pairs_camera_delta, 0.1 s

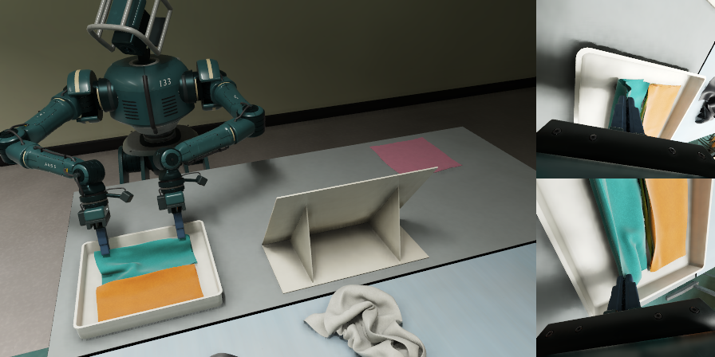R -432 188 1128, 14 98 17, 26 13 -96, 2. L -241 151 1173, 14 98 17, 26 13 -96, 2. Base. Camera 807, -2 -85 -53

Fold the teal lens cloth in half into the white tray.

R: position x=-4 y=+3 z=+15 rotation rx=+0.5 ry=-0.2 rz=+0.3 grip=-2 | L: position x=-3 y=+3 z=+16 rotation rx=+0.1 ry=+0.0 rz=-0.1 grip=-2 | base forward=+0 left=+0 turn_left=+0.0
